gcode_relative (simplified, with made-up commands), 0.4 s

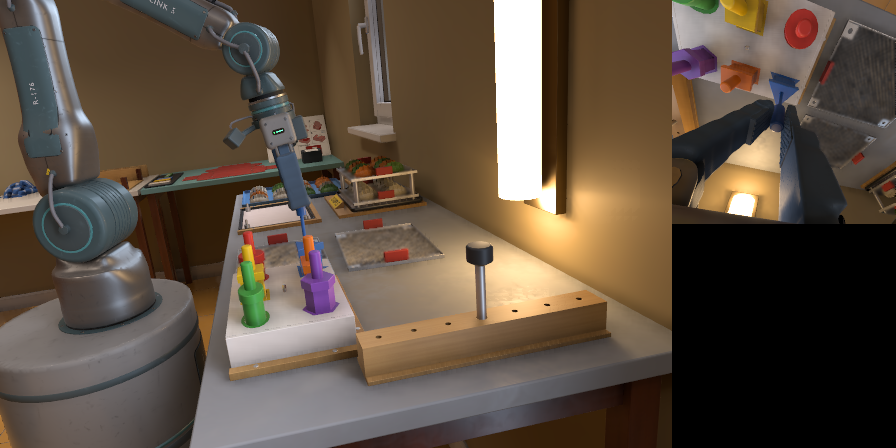R 371 -128 171, 16 -2 -99, 16 99 1, 14. Base. Camera 197 -886 336, 28 92 -26, 94 -32 -11

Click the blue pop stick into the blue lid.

G91 G1 X0.2 Y-0.2 Z-37.4 A0.0 B0.0 C0.0 S0.3
